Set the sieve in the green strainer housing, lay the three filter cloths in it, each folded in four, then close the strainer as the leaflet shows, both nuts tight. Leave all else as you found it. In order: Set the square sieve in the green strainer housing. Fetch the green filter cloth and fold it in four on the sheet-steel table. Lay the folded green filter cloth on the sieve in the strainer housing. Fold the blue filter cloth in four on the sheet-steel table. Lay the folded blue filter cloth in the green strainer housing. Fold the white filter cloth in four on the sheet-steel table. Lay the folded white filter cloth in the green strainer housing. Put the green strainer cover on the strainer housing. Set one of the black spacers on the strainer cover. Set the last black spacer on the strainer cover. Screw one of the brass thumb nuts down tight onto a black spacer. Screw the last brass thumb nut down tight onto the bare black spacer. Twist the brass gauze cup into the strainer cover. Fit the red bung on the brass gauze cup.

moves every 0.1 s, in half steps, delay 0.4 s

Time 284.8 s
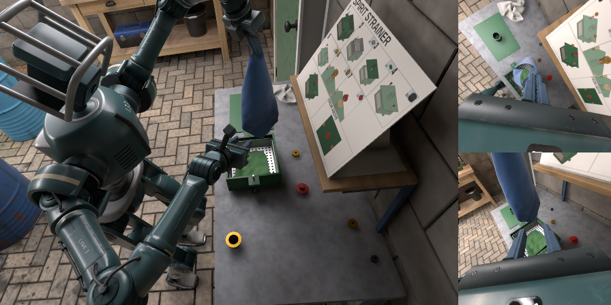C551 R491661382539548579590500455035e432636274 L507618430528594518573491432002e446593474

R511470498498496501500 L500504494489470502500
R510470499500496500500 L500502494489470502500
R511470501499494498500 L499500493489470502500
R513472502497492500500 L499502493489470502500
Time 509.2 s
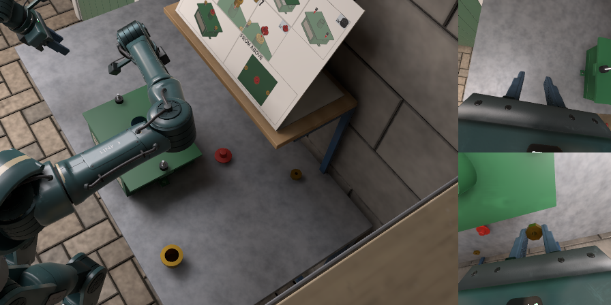C558 R472761466526595517447499585029e484695388 L400758495546585526550500413040e303691472

R444514483490500516500
R457518485492500511500
R470514489495500507500
R483508495
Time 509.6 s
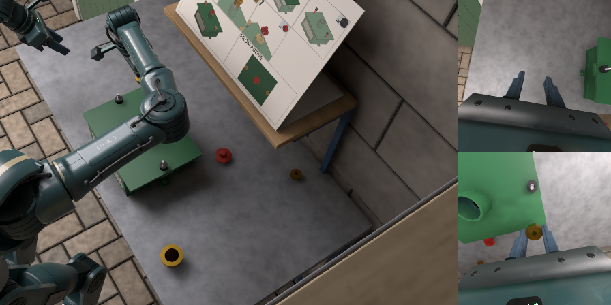C558 R457755465509599506448500585029e481694393 L400758495546585526550500413040e303691472

R496502499500500502500
hold
hold
hold
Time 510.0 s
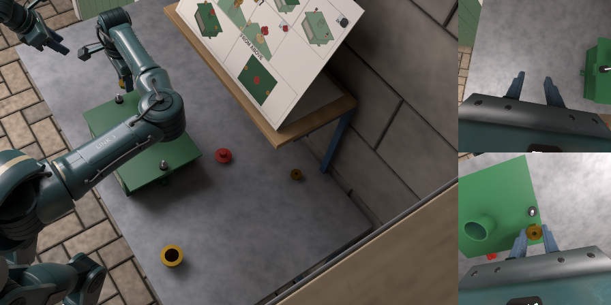C558 R447758461500600500448500585029e479697394 L400758495546585526550500413040e303691472

R495500497
R491502495
R491502493
R491502493
